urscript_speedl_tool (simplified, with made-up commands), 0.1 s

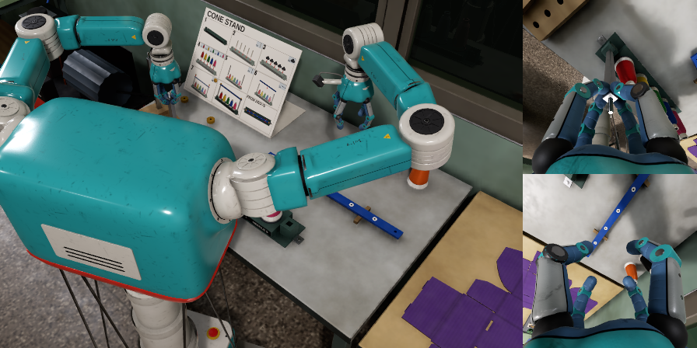R 211 794 944, 0 100 -1, 77 1 64, 57, tips 0 -36 123, 36 0 123, 0 35 123, -36 0 123. L -268 877 1135, 1 100 -1, 66 0 75, 7, tips 0 9 123, 9 0 122, 0 -11 123, -12 0 123. Base. Camera 1116, -1 72 69, 100 1 0

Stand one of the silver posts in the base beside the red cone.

right: speedl(in_tool([0.000, 0.000, 0.000, 0.00, 0.00, 0.00]), a=5)
right: rq_move(139)
right: set_thumb([0.000, 0.000, 0.000])
right: set_index([0.000, 0.000, 0.000])
right: set_middle([0.000, 0.000, 0.000])
right: set_ring([0.000, 0.000, 0.000])
left: speedl(in_tool([0.001, -0.007, 0.003, 0.00, 0.00, 0.00]), a=5)
left: rq_move(255)
left: set_thumb([0.000, 0.171, 0.156])
left: set_index([0.187, 0.000, 0.240])
left: set_middle([0.000, -0.209, 0.258])
left: set_ring([-0.195, 0.000, 0.235])
set_base([0.000, 0.000, 0.00])
